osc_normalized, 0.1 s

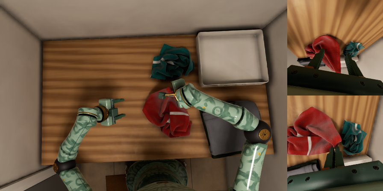R 605 -77 1013, 25 7 -97, 94 23 26, 4. L 546 171 980, 22 -57 -79, 97 1 26, 60. Base. Camera 450 74 2025, 14 -1 -99, -6 -100 0

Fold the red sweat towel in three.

[-0.003, 0.013, 0.095, 0.008, -0.047, -0.033, 0.89, 0.002, 0.005, -0.003, 0.000, 0.000, 0.000, -0.09, 0.004, -0.003, -0.004]
